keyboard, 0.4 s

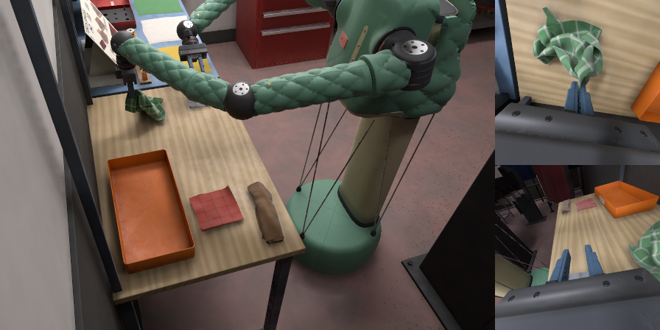R -148 1005 1491, 28 36 -89, -95 0 -31, 28. L -390 1014 1344, -1 100 0, 29 1 -96, 2. Base. Camera 2011, 4 72 70, 100 -5 0

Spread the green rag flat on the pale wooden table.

L> d28 r54 s11 q2 x2
